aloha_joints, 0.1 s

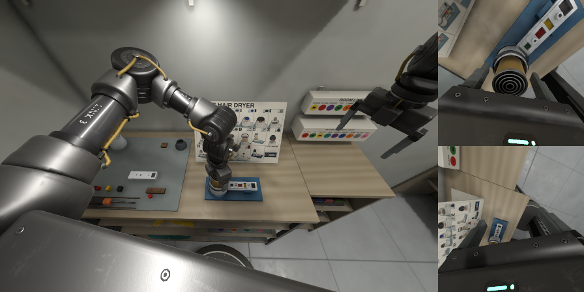R joints 141 35 -133 110 -68 34 -157, 485 -311 341, 0 0 -100, -73 -69 0, 110. L joints 98 9 -113 117 -67 -3 146, 411 81 94, 0 0 -100, -77 -64 0, 87. Torso joints 747. Base. Camera 126 16 639, 64 14 -76, 21 -98 0
[1.705, 0.164, -1.970, 2.045, -1.174, -0.051, 2.542, 0.79, 2.459, 0.613, -2.316, 1.926, -1.183, 0.589, -2.740, 1.00, 0.747, 0.000, 0.000, 0.000]

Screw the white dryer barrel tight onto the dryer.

[1.768, 0.178, -1.924, 2.082, -1.200, 0.017, 2.571, 0.79, 2.458, 0.613, -2.316, 1.926, -1.183, 0.589, -2.740, 1.00, 0.747, 0.000, 0.000, 0.000]
